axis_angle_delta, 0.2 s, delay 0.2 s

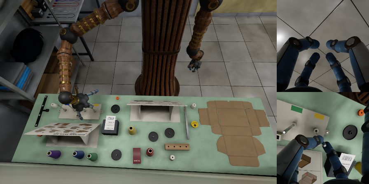R 557 -570 921, -24 13 -96, 44 90 1, 3, tips 0 -11 179, 126 0 173, 0 12 179, -122 0 174. L -178 441 426, 0 0 -100, 0 -100 0, 30, tips 0 24 178, 25 0 179, 0 -25 179, -25 0 179. Base. Camera 977 -105 1975, -46 -7 -89, -6 100 -5

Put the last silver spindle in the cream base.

right position: 0.1 -0.5 -0.6; rotation: 0.09 0.50 -0.86 5.2; gripper: 0.0; thumb: 0.0 0.6 -0.3; index: 0.7 0.0 -0.5; middle: 0.0 -0.9 -0.5; ring: 0.0 0.0 0.0
left position: 0.0 0.0 0.0; gripper: 3.0; thumb: 0.0 0.1 0.0; index: 0.0 0.0 0.0; ring: 0.0 0.0 0.0
base: 0.0 0.0 0.0
